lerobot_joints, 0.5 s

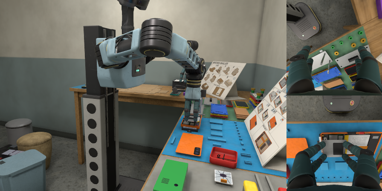R joints 105 35 -113 115 95 -72 -12, 401 -94 53, 1 0 -100, 1 100 0, 41, tips 19 -28 131, 19 28 131, -19 28 131, -19 -28 131. L joints 33 107 -26 130 106 -87 -89, 331 370 154, 0 0 -100, 50 87 0, 112, tips 19 66 131, 19 -66 131, -19 -66 131, -19 66 131. Torso joints 627. Base. Camera 467 -937 321, -32 92 -21, 94 33 1
{"right_j1.pos": 104.7, "right_j2.pos": 35.2, "right_j3.pos": -112.5, "right_j4.pos": 115.3, "right_j5.pos": 94.6, "right_j6.pos": -72.0, "right_j7.pos": -12.4, "right_grip.pos": 36, "right_thumb_x.pos": 18.6, "right_thumb_y.pos": -28.4, "right_thumb_z.pos": 130.9, "right_index_x.pos": 18.6, "right_index_y.pos": 28.4, "right_index_z.pos": 131.0, "right_middle_x.pos": -18.6, "right_middle_y.pos": 28.4, "right_middle_z.pos": 131.0, "right_ring_x.pos": -18.6, "right_ring_y.pos": -28.2, "right_ring_z.pos": 131.0, "left_j1.pos": 33.0, "left_j2.pos": 107.1, "left_j3.pos": -26.4, "left_j4.pos": 129.8, "left_j5.pos": 106.0, "left_j6.pos": -86.6, "left_j7.pos": -89.1, "left_grip.pos": 100, "left_thumb_x.pos": 18.6, "left_thumb_y.pos": 66.1, "left_thumb_z.pos": 131.1, "left_index_x.pos": 18.6, "left_index_y.pos": -66.0, "left_index_z.pos": 131.1, "left_middle_x.pos": -18.6, "left_middle_y.pos": -66.0, "left_middle_z.pos": 131.1, "left_ring_x.pos": -18.6, "left_ring_y.pos": 66.1, "left_ring_z.pos": 131.1, "t1.pos": 627.2, "forward.pos": 0.0, "left.pos": 0.0, "turn_left.pos": 0.0}

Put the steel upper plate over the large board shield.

{"right_j1.pos": 105.1, "right_j2.pos": 35.8, "right_j3.pos": -114.0, "right_j4.pos": 117.6, "right_j5.pos": 94.0, "right_j6.pos": -71.0, "right_j7.pos": -11.0, "right_grip.pos": 23, "right_thumb_x.pos": 18.6, "right_thumb_y.pos": -23.4, "right_thumb_z.pos": 130.1, "right_index_x.pos": 18.6, "right_index_y.pos": 19.7, "right_index_z.pos": 129.3, "right_middle_x.pos": -18.6, "right_middle_y.pos": 19.7, "right_middle_z.pos": 129.3, "right_ring_x.pos": -18.6, "right_ring_y.pos": -19.3, "right_ring_z.pos": 129.3, "left_j1.pos": 33.0, "left_j2.pos": 107.1, "left_j3.pos": -26.4, "left_j4.pos": 129.9, "left_j5.pos": 105.9, "left_j6.pos": -86.6, "left_j7.pos": -89.0, "left_grip.pos": 100, "left_thumb_x.pos": 18.6, "left_thumb_y.pos": 66.1, "left_thumb_z.pos": 131.0, "left_index_x.pos": 18.6, "left_index_y.pos": -66.1, "left_index_z.pos": 131.1, "left_middle_x.pos": -18.6, "left_middle_y.pos": -66.1, "left_middle_z.pos": 131.0, "left_ring_x.pos": -18.6, "left_ring_y.pos": 66.1, "left_ring_z.pos": 131.0, "t1.pos": 627.6, "forward.pos": 0.0, "left.pos": 0.0, "turn_left.pos": 0.0}
